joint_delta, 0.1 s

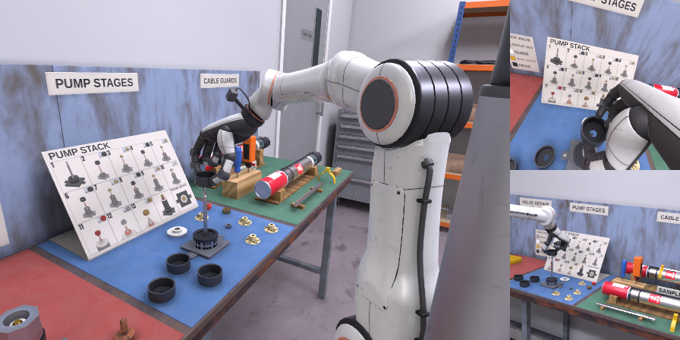R joints 19 -1 98 18 69 -48, 604 -16 1009, -3 38 -93, 100 8 0, 35, tips 22 26 165, 23 104 161, 9 62 103, -14 57 92, -30 55 83. Torso joints 307. Camera -103 382 1281, 75 -60 -30, -62 -79 3

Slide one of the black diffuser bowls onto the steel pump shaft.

R495502498494496507498t500502500i500498499m500500500r500500499l500500500
